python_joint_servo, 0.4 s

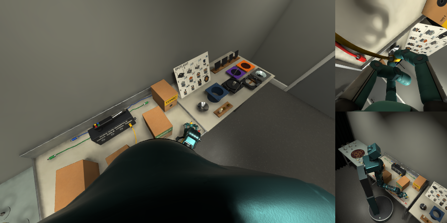R joints 45 -7 106 3 -87 -22, 391 -247 932, 73 -34 -60, 56 -22 80, 24, tips 0 30 107, 14 8 153, -13 8 152. Torso joints 827. Base. Camera 96 -14 1706, 50 -11 -86, -20 -98 0
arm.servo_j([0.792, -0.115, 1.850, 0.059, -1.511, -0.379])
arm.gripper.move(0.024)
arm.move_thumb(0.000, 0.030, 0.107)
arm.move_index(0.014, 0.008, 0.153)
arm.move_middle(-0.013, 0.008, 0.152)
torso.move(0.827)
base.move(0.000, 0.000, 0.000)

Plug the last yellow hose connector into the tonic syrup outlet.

arm.servo_j([0.832, 0.044, 1.744, 0.112, -1.630, -0.716])
arm.gripper.move(0.010)
arm.move_thumb(0.000, 0.029, 0.108)
arm.move_index(-0.001, -0.001, 0.145)
arm.move_middle(0.003, -0.002, 0.143)
